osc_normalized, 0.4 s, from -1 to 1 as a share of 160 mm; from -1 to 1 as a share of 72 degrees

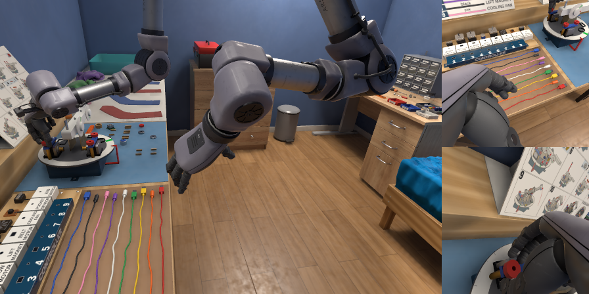R 384 -368 144, -10 1 -100, 28 -96 -4, 30, tips 15 24 124, 22 69 125, 5 69 125, -11 40 66, -27 38 59. L 180 211 269, -53 -26 -81, -77 55 32, 96, tips 15 12 123, 26 -105 124, 5 -106 125, -16 -106 122, -40 -102 103. Base. Camera 493 598 568, -60 -65 -46, -75 66 5

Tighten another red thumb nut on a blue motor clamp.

[-0.007, 0.005, 0.004, 0.066, -0.033, 0.646, 0.38, 0.000, 0.000, 0.000, 0.000, 0.000, 0.000, 0.000, 0.000, 0.000, 0.000, 0.000, 0.000, 0.000, 0.000, 0.000, 0.000, 0.000, 0.000, 0.000, 0.000, 0.000, -1.00, 0.000, 0.000, 0.000, 0.000, 0.000, 0.000, 0.000, 0.000, 0.000, 0.000, 0.000, 0.000, 0.000, 0.000, 0.000, 0.000, 0.000, 0.000]
